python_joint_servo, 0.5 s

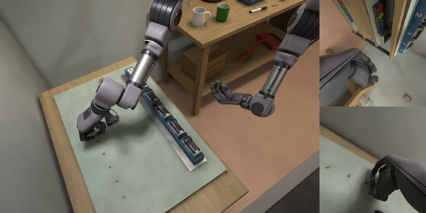R joints 20 6 43 -31 -38 63, 547 -398 45, 0 -1 -100, 73 -68 1, 0, tips 15 35 107, 22 56 109, 5 43 69, -11 40 61, -27 38 56. L joints -6 -9 46 63 -86 21, 100 -61 41, -45 -80 40, -11 50 86, 10, tips 15 -34 124, 22 -59 125, 5 -59 125, -12 -60 122, -31 -61 110. Torso joints 661. Base. Camera 776 20 707, -54 -30 -78, -43 90 -5
right.servo_j([0.353, 0.106, 0.743, -0.542, -0.668, 1.100])
right.gripper.move(0.000)
right.move_thumb(0.015, 0.035, 0.107)
right.move_index(0.022, 0.056, 0.109)
right.move_middle(0.005, 0.043, 0.069)
right.move_ring(-0.011, 0.040, 0.061)
right.move_little(-0.027, 0.038, 0.056)
left.servo_j([-0.109, -0.161, 0.797, 1.098, -1.502, 0.369])
left.gripper.move(0.010)
left.move_thumb(0.015, -0.034, 0.124)
left.move_index(0.022, -0.059, 0.125)
left.move_middle(0.005, -0.059, 0.125)
left.move_ring(-0.012, -0.060, 0.122)
left.move_little(-0.031, -0.061, 0.110)
torso.move(0.661)
base.move(0.000, 0.000, 0.000)

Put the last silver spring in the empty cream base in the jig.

right.servo_j([-0.031, 0.180, 1.415, -0.342, -0.939, 0.942])
right.move_thumb(0.016, 0.040, 0.105)
right.move_index(0.021, 0.050, 0.106)
right.move_middle(0.005, 0.043, 0.064)
right.move_ring(-0.011, 0.041, 0.058)
right.move_little(-0.027, 0.039, 0.052)
left.move_thumb(0.015, -0.035, 0.124)
